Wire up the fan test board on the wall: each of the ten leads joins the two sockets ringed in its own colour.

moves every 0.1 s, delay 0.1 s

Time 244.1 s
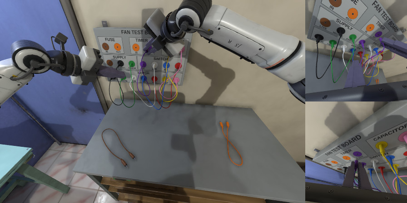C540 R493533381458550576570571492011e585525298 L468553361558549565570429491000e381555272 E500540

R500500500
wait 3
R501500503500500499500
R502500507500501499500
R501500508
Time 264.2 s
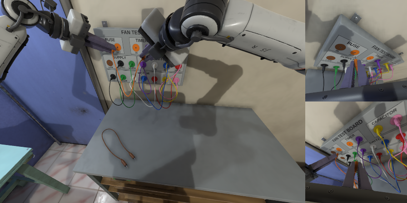C540 R491533359458550576570571493010e591520295 L456534385558550565570429492010e391544285 E500540

hold
R500500500499500500500 L500500504501499501500
L500499508
L501499509
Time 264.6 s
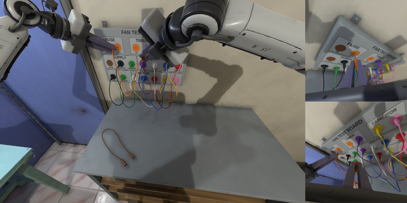C540 R491533359458550575570571492010e590520295 L455534387557550566570429492010e392543286 E500540

L501499508
L501500508501500500500
L501500509
L501500510
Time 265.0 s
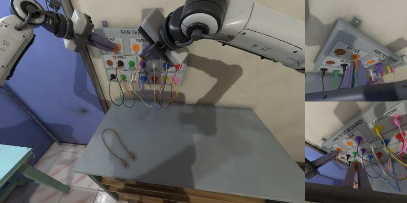C540 R491533359458550575571570492010e590520295 L456534390557549565570430491010e395543288 E500540

L501500512501499500500
L501500512
L501500514502498500500
hold
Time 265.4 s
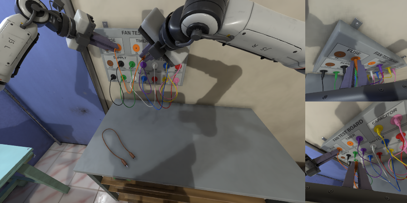C540 R491533359458550576571570492010e591520296 L456534393557550565571430491010e397541290 E500540

hold
L499500504502498499500
L499500498501499499500
L499500497
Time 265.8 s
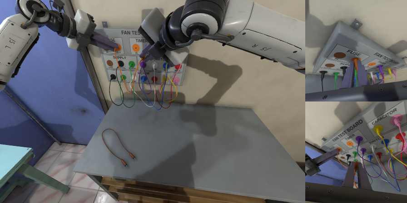C540 R491533359458550575570571492010e590520295 L456533392557549566570430492010e396542289 E500540

hold
hold
L500500498499501500516
hold
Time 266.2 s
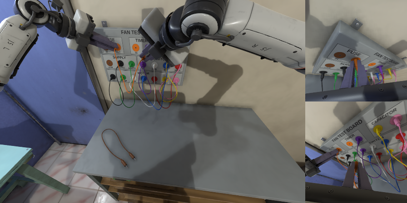C540 R491533359458550575570571492010e590520295 L456533392557549566570429492010e396542289 E500540

hold
hold
hold
hold
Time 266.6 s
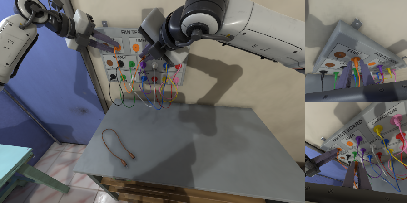C540 R491533359458550575571571492010e590520295 L456533392557549565570429492026e396542289 E500540

R498498503 L498498497
R495494507 L494495492
R491489514 L488491486
R487486522501500500500e481492505 L484488480
